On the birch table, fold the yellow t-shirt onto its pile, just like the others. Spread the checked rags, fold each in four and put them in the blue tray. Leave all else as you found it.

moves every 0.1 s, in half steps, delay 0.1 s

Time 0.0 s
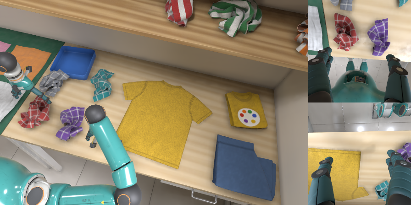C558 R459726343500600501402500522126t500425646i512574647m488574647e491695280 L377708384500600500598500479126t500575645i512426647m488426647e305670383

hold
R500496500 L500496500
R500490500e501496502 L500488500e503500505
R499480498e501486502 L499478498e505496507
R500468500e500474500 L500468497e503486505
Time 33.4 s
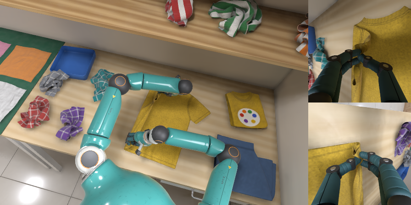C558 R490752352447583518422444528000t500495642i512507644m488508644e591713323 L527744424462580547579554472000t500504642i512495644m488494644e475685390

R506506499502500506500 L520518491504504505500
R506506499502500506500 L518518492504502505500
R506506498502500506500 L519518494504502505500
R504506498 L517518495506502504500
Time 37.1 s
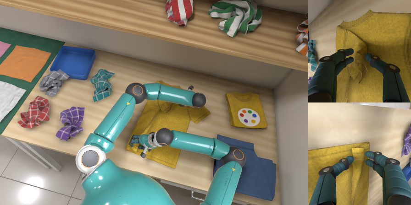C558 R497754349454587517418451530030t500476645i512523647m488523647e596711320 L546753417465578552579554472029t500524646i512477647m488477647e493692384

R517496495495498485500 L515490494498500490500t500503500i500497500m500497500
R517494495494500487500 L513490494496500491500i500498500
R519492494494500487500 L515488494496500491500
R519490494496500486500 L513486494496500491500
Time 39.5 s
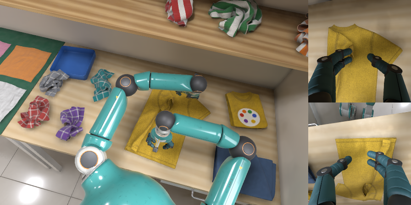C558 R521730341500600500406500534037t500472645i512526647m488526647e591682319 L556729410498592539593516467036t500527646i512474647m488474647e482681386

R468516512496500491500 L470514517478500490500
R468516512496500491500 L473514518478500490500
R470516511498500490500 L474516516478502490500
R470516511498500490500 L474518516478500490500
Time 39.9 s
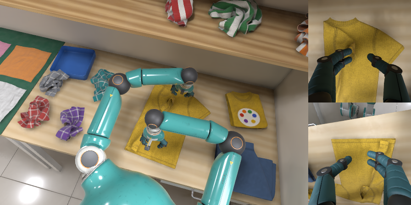C558 R514733343508600497406508534037t500472645i512526647m488526647e581682324 L551733413506597523593503464036t500527646i512474647m488474647e473685390

R470518511497500493500 L474518516478500490500
R470518511497500493500 L476518515479500492500
R472520510499498492500 L476518515481500491500
R474520509499498492500 L478520514483500492500
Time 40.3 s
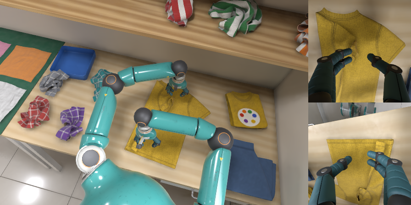C558 R509736345513599495407514534037t500472645i512526647m488526647e574683327 L546736416511599510593493465036t500527646i512474647m488474647e468688392

R475520509498500495500 L480520513483500492500
R479520507498500494500 L483522512484500494500
R481522506498500494500 L484522509487500495500
R485524505 L488522507491500495500
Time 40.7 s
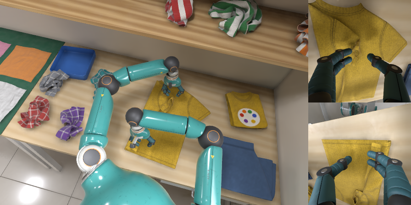C558 R503741347519598493408520533037t500472645i512526647m488526647e563685330 L542741418517598497593483466036t500527646i512474647m488474647e462694394

R489524505499500498500e482504504 L492524506494500496500
R493522503e490504502 L494526502495500498500
R494524501 L498526501
R496528500 L500526500
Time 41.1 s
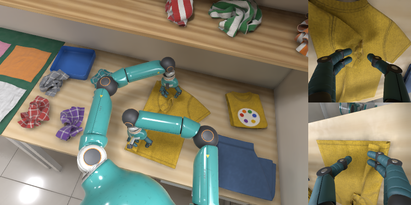C558 R501747348520598493408521533037t500472645i512526647m488526647e561687331 L540747419519598493592480467036t500527646i512474647m488474647e460697394

R498532501 L502530499
R500532500 L502532499
R500528500 L502530499
R497524499 L502524499
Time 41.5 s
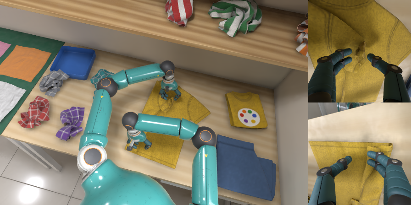C558 R501753348520598493408521533037t500472645i512526647m488526647e561691331 L541753419519598493592480467036t500527646i512474647m488474647e460700395

R498516501 L504516498
R502508499 L507510497
R506504498 L511506495
R507502497 L517504495
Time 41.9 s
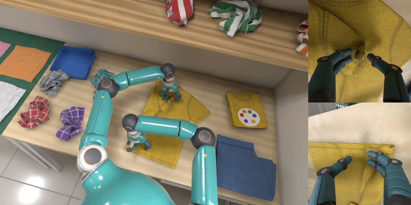C558 R501756348520598493408521533037t500472645i512526647m488526647e561692332 L542756418519598493592480467036t500527646i512474647m488474647e461701395

R508500499 L523502492
R510500498 L525502491
R511502495 L523502492
R511502495 L523502492
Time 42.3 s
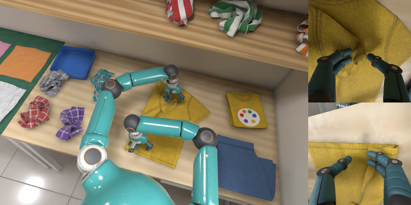C558 R503756348520598493408521533037t500472645i512526647m488526647e562692331 L546756417519598493592480467036t500527646i512474647m488474647e465702394

R510500498 L525500491
R510500498 L525500491
R509500496 L525500491
R509500496 L524502490
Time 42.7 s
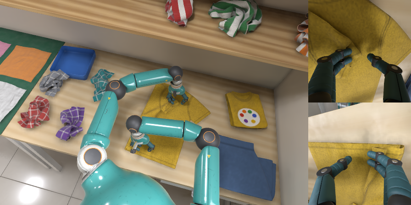C558 R505756347520598493408521533037t500472645i512526647m488526647e565692331 L552756415519598493592480467036t500527646i512474647m488474647e469702393

R510500498 L525502491
R512500497 L525500491
R511500495 L523500492
R509500496 L519500494
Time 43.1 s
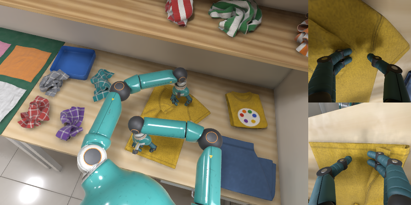C558 R508756346520598493408521533037t500472645i512526647m488526647e568692331 L558757413519598493592480467036t500527646i512474647m488474647e476702392

R508498499 L517500495
R508496499 L515496494
R507492497 L515490494
R507486497 L514484496
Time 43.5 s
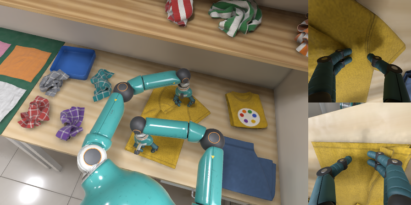C558 R510755345520598493408521533037t500472645i512526647m488526647e570692330 L561756412519598493592480467036t500527646i512474647m488474647e479702391

R507480497 L511480495
R507474497e502476495 L509474496
R506472498e504476494 L510470498e510478493
R506470499 L510468498
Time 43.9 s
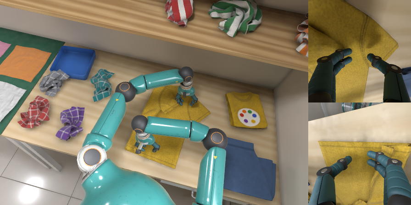C558 R511750345520598493408521533037t500472645i512526647m488526647e571688329 L563750411519598493592480467036t500527646i512474647m488474647e482699390

R506470499 L508468499
R506474499 L505474496
R502484499501500497500 L504482498
R499494498
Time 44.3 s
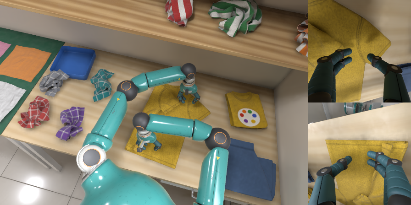C558 R512745344520598493408521533037t500472645i512526647m488526647e572685328 L565745410519598493592480467036t500527646i512474647m488474647e483696389

R500500500500500500500
R500500500
hold
B503495497
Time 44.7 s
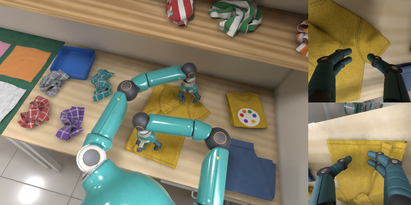C558 R512745344520598493408521533037t500472645i512526647m488526647e572685328 L565745410519598493592480467036t500527646i512474647m488474647e484696389

B507487493
B510479490
B511476489
B510479490
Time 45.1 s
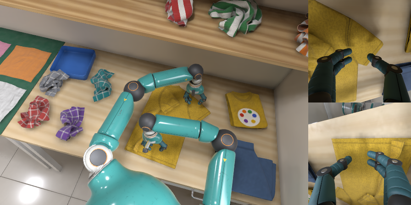C558 R521745343520598493409521535037t500472645i512526647m488526647e578685326 L575745408519598493591480465036t500527646i512474647m488474647e491696388

B507486493
hold
hold
hold
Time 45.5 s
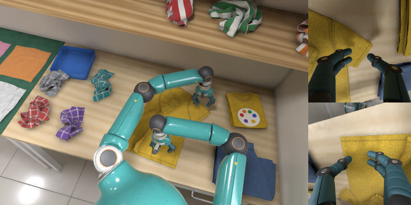C558 R528745342519598493409521537037t500472645i512526647m488526647e587685323 L583745406519598492591480464036t500527646i512474647m488474647e501696387

hold
hold
hold
hold
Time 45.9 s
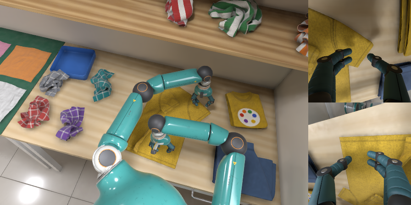C558 R527745342520598493409521537037t500472645i512526647m488526647e586685324 L583745406519598492591480464036t500527646i512474647m488474647e501696387

R512500488502498504500t500502500i500498500m500498500 L507500492502498504500t500498500i500502500m500502500
R525502473503498510500t500504499i500497499m500497499 L514502482504498509500t500495499i500503499m500504499
R535506463504498513500t500514496i500490497m500490497 L520506477503496512500t500496500i500504500m500504500
R539512461504496513500t500505500i500496500m500496500 L522512476504496513500t500495499i500504499m500504499
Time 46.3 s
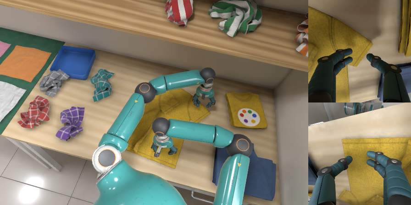C558 R532745337514599495408515536028t500478644i512522645m488522645e595686321 L585745403514599495593485465030t500524645i512476646m488477646e505695385

R540516467504496513500t500499501i500500501m500500501 L521516479504498513500t500487496i500510497m500510497
R539520475504498513500t500502500i500498500m500498500 L521520483506498513500t500498500i500501500m500502500
R532526484503500512500t500499501i500499501m500499501 L518528491505498511500t500492498i500506499m500506499
R526530490503500510500t500504499i500497499m500497499 L515530495503500510500t500505502i500498502m500498502
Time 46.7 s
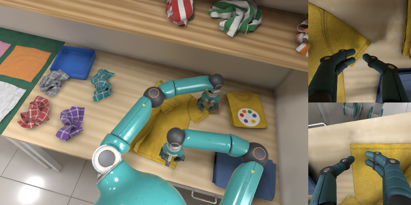C558 R539749332505600498406506534022t500480644i512520646m488520646e606690316 L589749400505600498594494466018t500517644i512481645m488482645e512695381

R520530495502500508500t500498501i500501501m500501501 L510530497502500508500m500498501
R514526498503500505500 L507526497503500505500
R506516499i500501501m500501501 L504516498
Re499494498 L500506500
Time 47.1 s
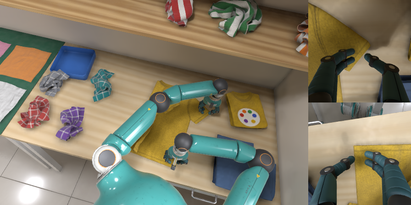C558 R543755331500600500406500534024t500479645i512520647m488520647e614696311 L591755399500600500594500466023t500520645i512480647m488481647e519699376

hold
hold
hold
hold
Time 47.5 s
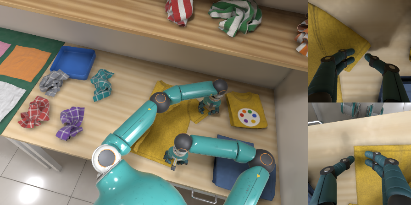C558 R543755331500600500406500534024t500479645i512520647m488520647e614695311 L591755399500600500594500466023t500521645i512480647m488480647e519698376

R496504502 L499506503502500504500
R492510502499500503500 L498512505503500505500
R492514502 L499516507503500505500
R493512503 L497514508503500505500
